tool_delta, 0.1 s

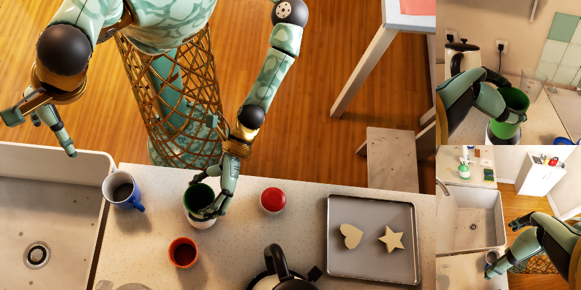R -247 550 228, -1 89 -45, -70 31 64, 81, tips 13 -10 103, 18 89 104, 3 90 105. L -40 815 195, -77 54 -35, -35 11 93, 57, tips 13 -5 105, 18 -72 106, 3 -78 105. Camera 1880, 0 93 36, 100 0 0

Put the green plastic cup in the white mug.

R500500500 L493502505501501501485t500494500i500500500m500506499
